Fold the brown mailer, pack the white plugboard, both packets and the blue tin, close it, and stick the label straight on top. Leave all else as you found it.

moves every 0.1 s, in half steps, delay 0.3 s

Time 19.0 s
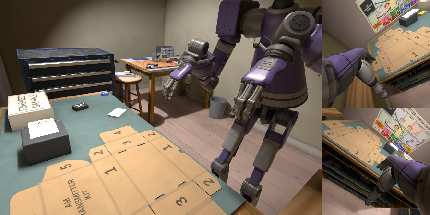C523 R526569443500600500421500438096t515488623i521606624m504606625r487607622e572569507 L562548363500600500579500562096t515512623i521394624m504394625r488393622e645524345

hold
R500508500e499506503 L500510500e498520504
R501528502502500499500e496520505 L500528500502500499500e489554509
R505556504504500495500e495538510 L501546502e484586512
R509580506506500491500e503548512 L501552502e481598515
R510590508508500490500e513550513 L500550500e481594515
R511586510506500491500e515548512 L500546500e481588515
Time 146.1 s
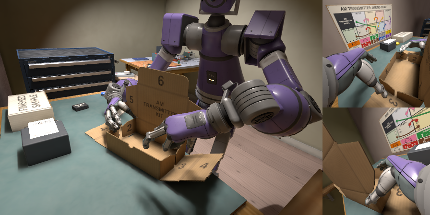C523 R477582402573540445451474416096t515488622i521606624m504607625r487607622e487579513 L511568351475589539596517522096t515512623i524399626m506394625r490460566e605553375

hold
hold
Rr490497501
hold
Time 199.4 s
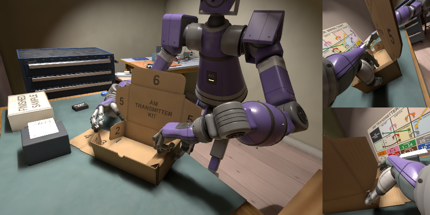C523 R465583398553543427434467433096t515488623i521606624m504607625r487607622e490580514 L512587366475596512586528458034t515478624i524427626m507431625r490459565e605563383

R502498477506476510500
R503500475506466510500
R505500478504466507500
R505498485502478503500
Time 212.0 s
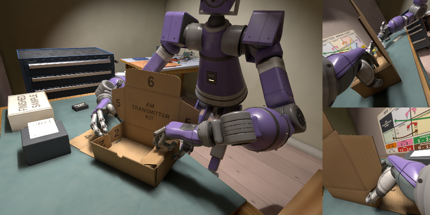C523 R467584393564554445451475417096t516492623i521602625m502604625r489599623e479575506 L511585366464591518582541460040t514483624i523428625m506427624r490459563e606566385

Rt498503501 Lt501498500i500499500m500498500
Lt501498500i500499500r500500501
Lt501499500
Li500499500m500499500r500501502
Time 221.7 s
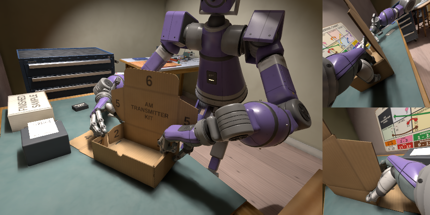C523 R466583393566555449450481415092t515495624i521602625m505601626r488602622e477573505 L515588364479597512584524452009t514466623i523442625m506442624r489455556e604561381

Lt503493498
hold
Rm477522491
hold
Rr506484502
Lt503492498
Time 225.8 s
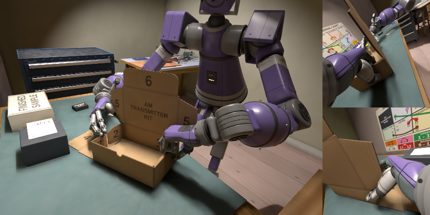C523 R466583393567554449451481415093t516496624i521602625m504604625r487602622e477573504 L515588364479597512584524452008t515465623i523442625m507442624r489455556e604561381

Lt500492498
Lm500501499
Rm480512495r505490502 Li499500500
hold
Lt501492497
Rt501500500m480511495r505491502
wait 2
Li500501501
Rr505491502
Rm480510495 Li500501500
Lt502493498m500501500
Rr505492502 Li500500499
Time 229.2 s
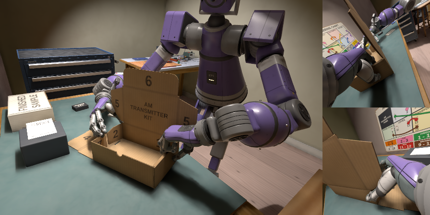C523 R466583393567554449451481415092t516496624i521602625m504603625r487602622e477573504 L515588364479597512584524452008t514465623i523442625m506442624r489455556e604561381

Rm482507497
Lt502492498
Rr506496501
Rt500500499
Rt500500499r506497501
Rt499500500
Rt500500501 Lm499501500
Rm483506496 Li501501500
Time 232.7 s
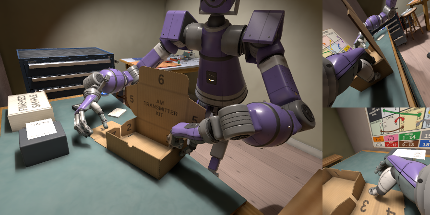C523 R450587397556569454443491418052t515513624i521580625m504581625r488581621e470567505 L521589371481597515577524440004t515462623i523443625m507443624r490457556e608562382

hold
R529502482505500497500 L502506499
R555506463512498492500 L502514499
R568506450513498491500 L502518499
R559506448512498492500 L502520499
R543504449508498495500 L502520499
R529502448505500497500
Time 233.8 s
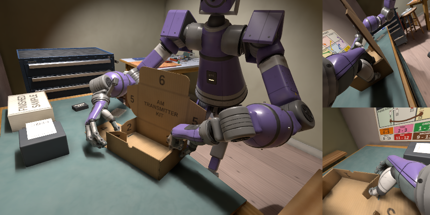C523 R466588382561569462444503417053t515513624i521580625m504581625r488581621e472569489 L521590371480597514576524440004t515462623i523443625m507443623r490457556e609562382

R485500524497502502500
R469498551493504504500
R459496562488502508500
R459492559485500510500
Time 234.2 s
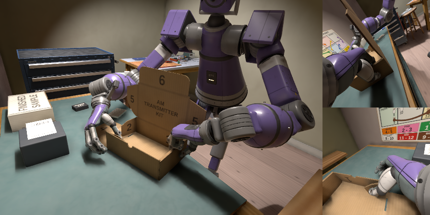C523 R467588377561569462444503417053t515512624i521580625m504581625r488581621e472569488 L521590371480597514576525440004t515462623i523443625m507443623r490457556e609562382

R457490559480500513500
R458488553480500513500
R471492533488500510500
R488498510
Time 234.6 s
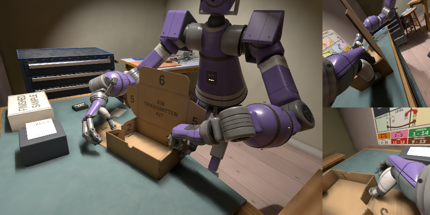C523 R458587390556569454443492418052t515513624i521580625m504581625r488581621e472569502 L521590371480597514576525440004t515462623i523443625m507443623r490457556e609562382

R499502498500500500500
hold
Rt500499500i500501500 Lt503476489i498514494m498511495
R499502498t500494500i500507500m500506500r500506500 Lt501488496i499507498m499505498
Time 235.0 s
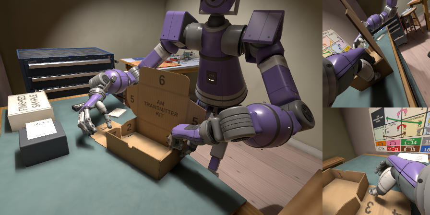C523 R454585396551569449444482419052t515513624i521580625m504581625r488581621e472569507 L521590371480597514576525440004t515462623i523443625m507443623r490457556e609562382

Rt500488500i500512500m500512500r500511500 Lt500501500i499500500m501500500
Rt500484500i500516500m500516500r500516500 Li499499500m501499500
Rt500482499i500516500m500517500r500514500 Lt500502500i500498500m501499500
Rt500485498m500515500r500512500 Lt500501500i500498500m500498500
Ri500506499m500509500 Lt500503500i500497500m500497500
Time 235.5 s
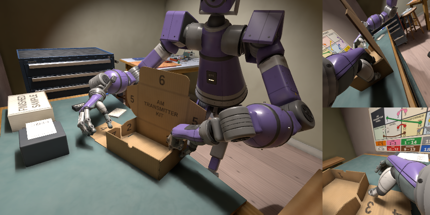C523 R454585396552569449444482419069t515505625i521589625m504589625r487589622e472569507 L521590370480597514576525440006t515463623i523442626m507441624r490457556e609562382

Ri500504499r500506500 Lt500508501i500493500m500493501r500502505
Rr500504500 Lt500509501m499494501r500501505
Li501495500r500502507
Lr500503508
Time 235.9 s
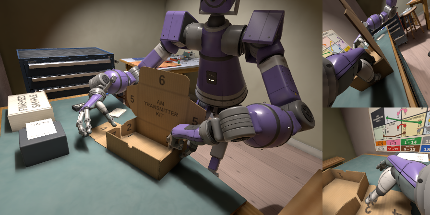C523 R454586396552569449443482419096t515489623i521603625m504606625r487604622e472569507 L521590370479597513576525440012t515466623i523439625m507439624r490457556e609562382

Lm500499500r500503509
Lr500502509
Lr500500508
Lr500498508
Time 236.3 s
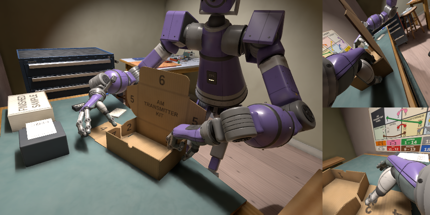C523 R454585395552569449444482419096t515488623i521606624m504606625r487607622e472569507 L521590370479597513576525440025t515474624i524433625m507434625r490461561e609562382

Lr500497508
hold
R488500508500502500500 L494516506r500496508
R475498523499504503500 L491506508503500493500
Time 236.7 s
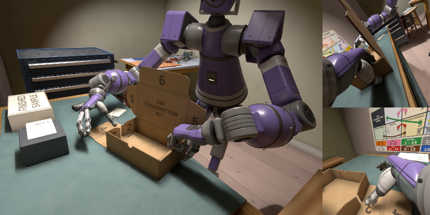C523 R454585395552569449444482419096t515488623i521606624m504606625r487607622e472569507 L522590370478597513576525440026t515474624i524433625m507433625r490463565e610562383

R463498535498504504500 L488496510504500495500
R460498538496504505500 L488486510505500497500r499498504
R463496538496506505500 L489470502510500508500r499497502
R463496538498506504500 L493452493518500521500r500500496
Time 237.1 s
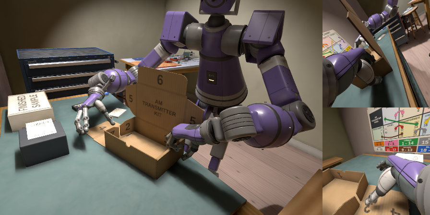C523 R450585399550569448442481420096t515488623i521606624m504606625r487607622e472568509 L520590370479597514577525441026t515474624i524432625m507432625r490460571e609562382

R464498540499506506500e495486534 L494450480511500514500r500501494
R464502540499506506500 L491460468492500488500
R466506540496508505500 L496476464482500476500r500502496
R468512542495510503500 L509490466485500481500
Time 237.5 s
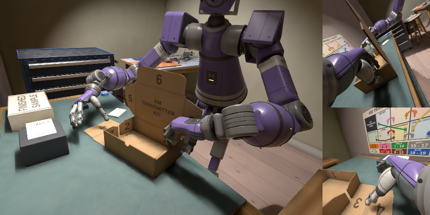C523 R442584406546569444440478423096t515488623i521606624m504606625r487607622e471566515 L518582371471593522574537444026t515474624i524433625m507433625r490458571e608562382

R472516542496510505500 L517510478492500491500
R474516541496510505500 L511524488
R479514530497508502500 L503524498
R489510516498504501500 L498514501
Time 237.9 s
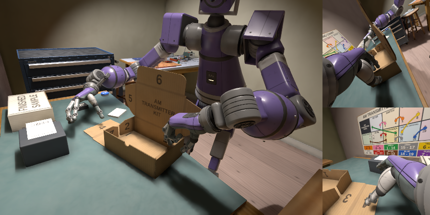C523 R434586416539569439436473428096t515488623i521606624m504606625r487607622e473565524 L519579363483598513578521441026t515474624i524433625m507433625r490460566e604556377

hold
Lm499499501
hold
Li500498500
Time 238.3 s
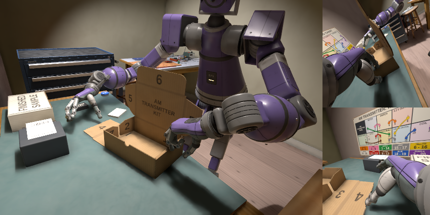C523 R432588420535569437434471431096t515488623i521606624m504606625r487607622e475566526 L520582363483598512578521441025t515474624i524434625m507433624r490460566e604557378

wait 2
Ri501500500m501500500r500487501 Li500497501m500498502
Rr500460494 Lm500497502
Ri502500500m502500500r502439468
Rr503448451
Rr503475452 Lm501497501
hold
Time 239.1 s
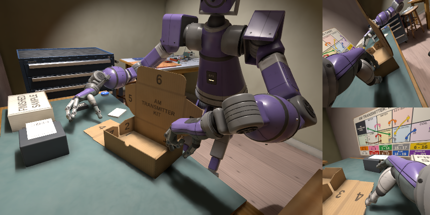C523 R432588420535569437434471431096t515488623i522605624m505606625r487579620e475566526 L520582362483598512578521441026t515474624i523433625m506433625r490460566e604557378

Rr500501491
Rr500500498 Li500501500
hold
Lm500499500
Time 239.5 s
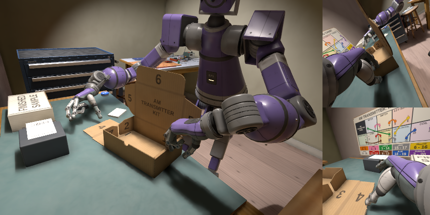C523 R432588420535569437434471431096t515488623i523604625m506606625r490540567e475566526 L520582363483598512578521441027t515474624i524431626m507432626r490460566e604557378

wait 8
Lm500498500
hold
hold
Lm500499500
hold
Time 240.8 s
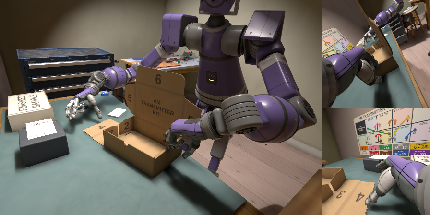C523 R432588420535569437434471431096t515488623i523604625m506606625r490540566e475566526 L520582363483598512578521441027t515474624i524432626m506432625r490460566e604557378

hold
Lm500500501
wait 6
Lm499500500
hold
Lm500500499
hold
hold
hold
Lm500500501
hold
hold
hold
hold
hold
R495500503 L496488500
R493500507500502500500 L490476504500502500500
R492500510 L485482507
R492500510 L483498511
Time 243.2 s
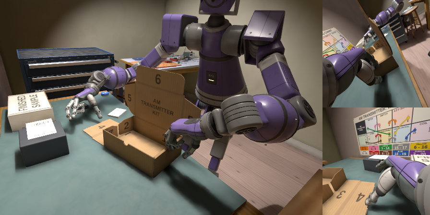C523 R431588420535569437434471431096t515488623i523604625m506606625r490540566e475566526 L520582363483598512578521441026t515474624i524432626m506433626r490460566e604557377

R490500511 L489514509
R491500508 L496520505
R494500506 L500516500
L502516499501500497500
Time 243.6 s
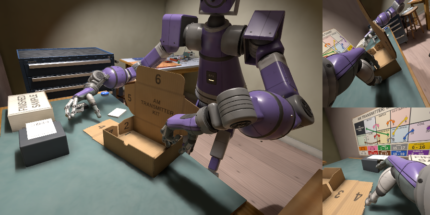C523 R430588422535569436433471432096t515488623i523604625m506606625r490540566e475565527 L517580364483598512577521440026t515474624i524432626m506433626r490460566e602556377

hold
hold
L502514499m500499502
hold
R499502498
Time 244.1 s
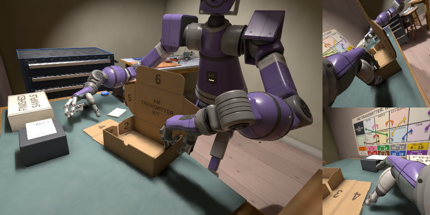C523 R429588423535569436433471432096t515488623i523604625m506606625r490540566e475565527 L516580365482598513577522440026t515474624i524432626m506433624r490460566e602557378

Li500501499m500498502
hold
R501500497 Lm501498503
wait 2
Lm500497503
Li500500501
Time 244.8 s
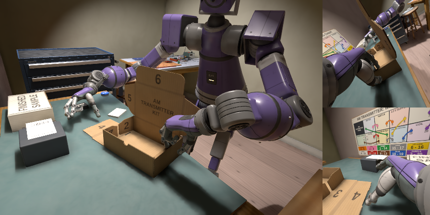C523 R429588423535569436433471432096t515488623i523604625m506606625r490540566e475565527 L516580364482598513577522440026t515474624i524433625m506433624r490460566e602557378

hold
Lm500497503
hold
hold
hold
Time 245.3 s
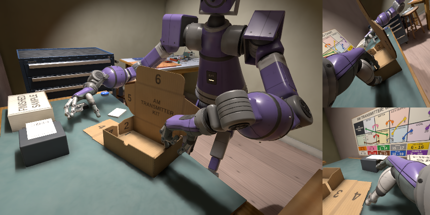C523 R429588423535569436433471432096t515488623i523604625m506606625r490540566e475565527 L516580364482598513577522440026t515474624i524433626m506433625r490460566e602557377

hold
Lm500497503
hold
hold
hold
Lm500496502
hold
hold
hold
hold
Li500500499
hold
hold
hold
Lm500497502
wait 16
Li500500501m500498503
hold
hold
hold
hold
Lm500497502
hold
hold
hold
hold
Li500500499
hold
hold
hold
hold
hold
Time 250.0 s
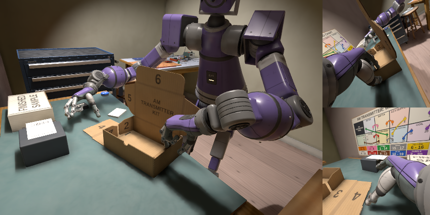C523 R429588423535569436433471432096t515488623i523604625m506606625r490540566e475565527 L516580364482598513577522440026t515474624i524433626m506433625r490460566e602557377

Li500500501
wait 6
Li500500499
hold
Lm500497501
hold
hold
hold
Lm501498502
R499502498500502500500t500506501i500498500m500498500 Li500500501
R499506503497508499500t500511502i500493501m500492500 L503514498
R503514508494514499500i500489500m500488500 L507514496m500498503
R503518512493518497500t500507501m500489500 L508516495
R505518511493520497500t500505500m500495500 L508516495i500501500
